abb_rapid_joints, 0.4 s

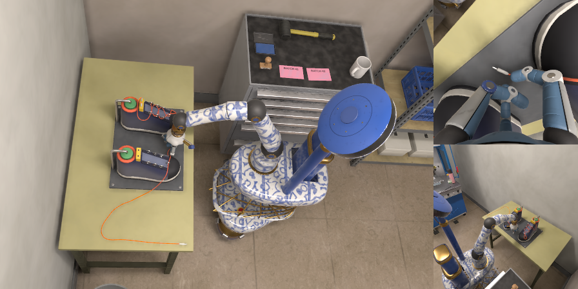R joints 6 22 8 98 -1 57 -25, 537 12 33, 7 4 -100, 89 45 8, 26, tips 0 28 102, 15 9 133, -16 8 132. Torso joints 351. Base. Camera 627 930 1962, -14 -44 -89, -99 -2 17
MoveAbsJ [6.0,21.9,7.9,97.5,-0.8,56.6,-25.1], vmax, fine, tool0;
g_MoveTo 26.3;
Set_thumb [0.0,28.0,101.9];
Set_index [15.5,8.9,132.6];
Set_middle [-15.6,8.3,132.4];
Set_torso [350.9];
Set_base [0.0,0.0,0.0];

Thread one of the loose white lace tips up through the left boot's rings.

MoveAbsJ [5.7,22.9,7.5,99.9,-1.1,53.1,-24.2], vmax, fine, tool0;
Set_thumb [0.0,27.9,101.9];
Set_index [15.8,8.3,132.5];
Set_middle [-15.7,8.5,132.4];
